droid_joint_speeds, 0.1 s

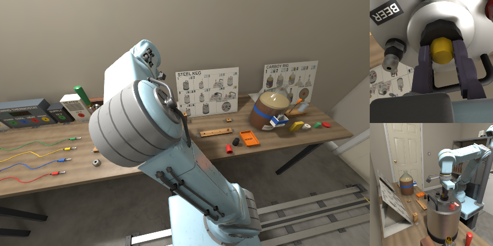R joints -75 32 -74 92 2 96 166, 480 211 278, 0 -1 -100, 31 95 -1, 23. Torso joints 396. Camera 18 169 633, 67 -13 -73, -19 -98 0

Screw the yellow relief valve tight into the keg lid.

[0.00, -0.01, -0.01, 0.02, -0.01, -0.01, -0.02, 0.54, 0.000]
